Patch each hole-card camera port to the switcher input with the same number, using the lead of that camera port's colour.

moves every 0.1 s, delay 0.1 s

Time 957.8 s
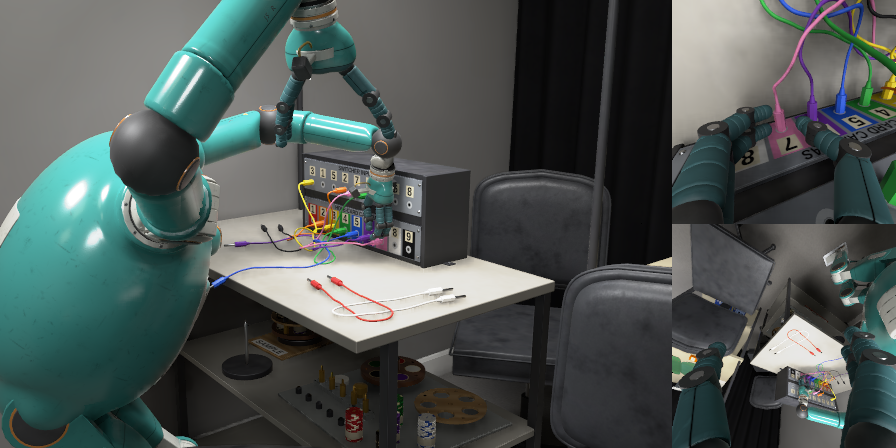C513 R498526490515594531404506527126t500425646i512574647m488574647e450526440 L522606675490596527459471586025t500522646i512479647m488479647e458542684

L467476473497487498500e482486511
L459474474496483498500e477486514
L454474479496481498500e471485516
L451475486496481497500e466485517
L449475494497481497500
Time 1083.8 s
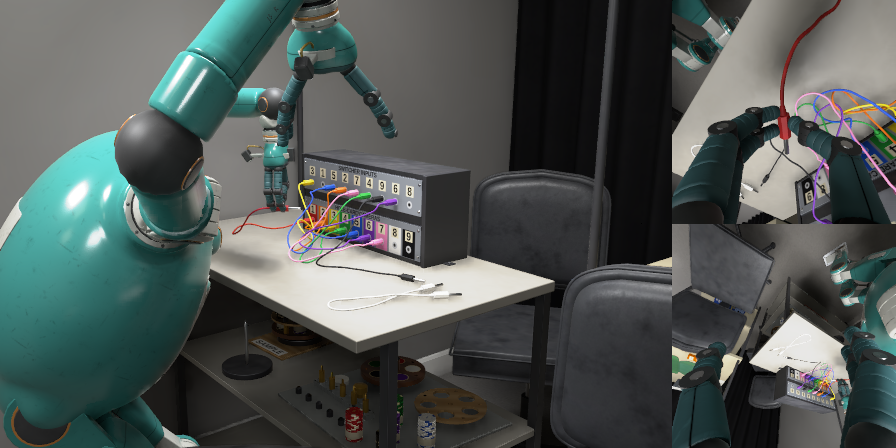C513 R499526492515594531404506526126t500425646i512574647m488574647e451527442 L464585659503600499518500598007t500512645i512488646m488489647e406533705

L486486547500466501500
L489490549501466501500
L493495549501468500500
L497498549501476500500t500477487i500519491m500520490
L501501549501485501500t500478489i500518492m500519491e494504500
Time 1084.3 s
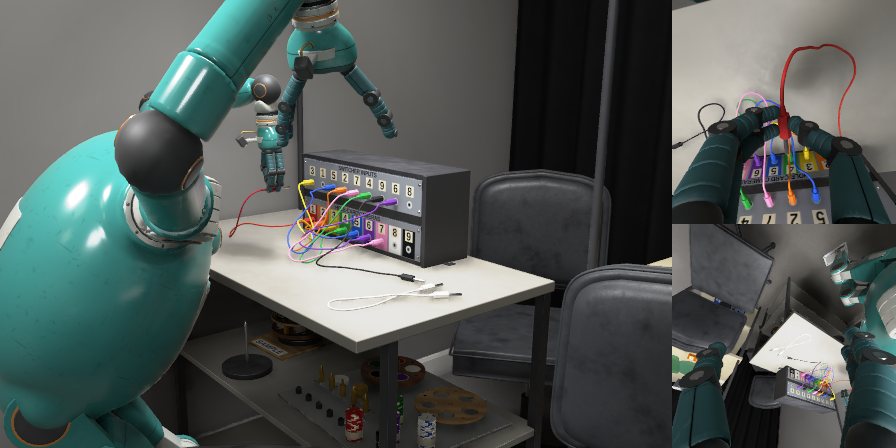C513 R499526492515594531404506526126t500425646i512574647m488574647e451527442 L459579682503600501462501592007t500512645i512488646m488489647e387534703

L507503547
L513505544501499500500t500476486i500520490m500522489
L519507540501500500500t500473484i500522489m500524488
L525508536t500472483i500523488m500525487
L526508529
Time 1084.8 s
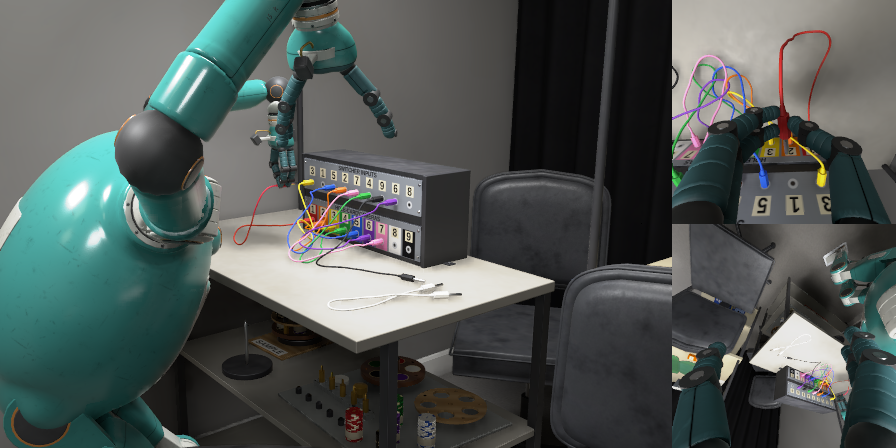C513 R498526492515594531404506526126t500425646i512574647m488574647e451527442 L464581707502600501449500586006t500512644i512488646m488489646e389535704

L525507523
L522506517
L518505512t500477488i500520491m500521490
L512503508t500481490i500517492m500518491
L508501505
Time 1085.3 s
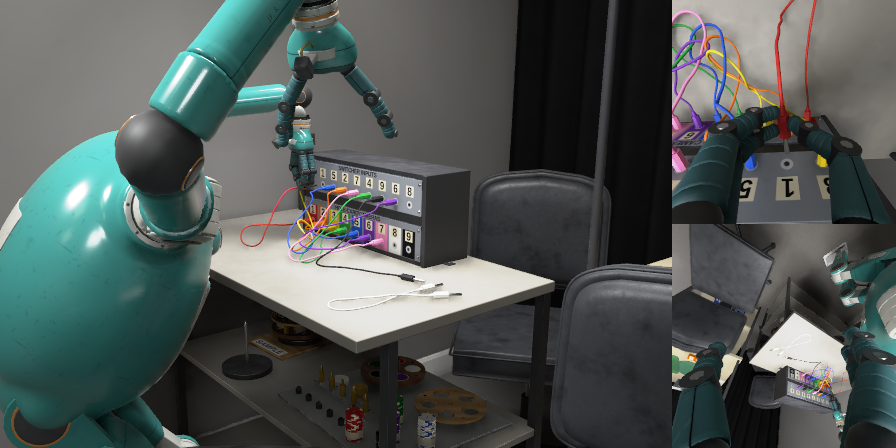C513 R499526492515594531404506526126t500425646i512574647m488574647e451527442 L478585720502600501449500586006t500512644i512488646m488489647e402535705

L504500503
L501500501
hold
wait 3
L502500501
L503500502501501499500
